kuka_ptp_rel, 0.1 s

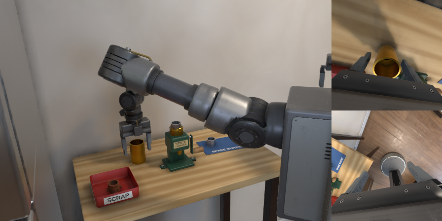R joints 152 -10 -132 93 -28 58 -157, 456 30 1113, 0 0 -100, 0 -100 0, 110. L joints 18 114 -46 97 -62 20 135, 249 712 890, 0 -1 -100, 73 -69 1, 85. Torso joints 645. Camera -648 154 1436, 85 40 -35, 41 -91 -6

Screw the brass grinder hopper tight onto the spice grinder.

R: PTP_REL {A1 -0.02, A2 -0.09, A3 0.00, A4 -0.11, A5 -0.01, A6 0.07, A7 0.01}
L: PTP_REL {A1 -0.01, A2 -0.10, A3 -0.12, A4 -0.08, A5 0.09, A6 -0.04, A7 -0.05}
